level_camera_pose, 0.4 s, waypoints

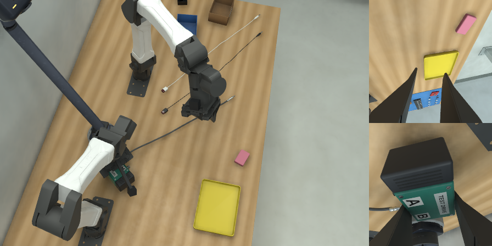R -171 1289 533, -25 93 27, -76 -2 -65, 60. L 124 1182 666, 14 88 -46, 89 -31 -33, 38. Camera 2168, 4 88 48, 100 -4 0
R457822383475593527424498435060 L531795417514588454589469467038

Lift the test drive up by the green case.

R469811383488590542430523432050 L518791408507582443567454442038
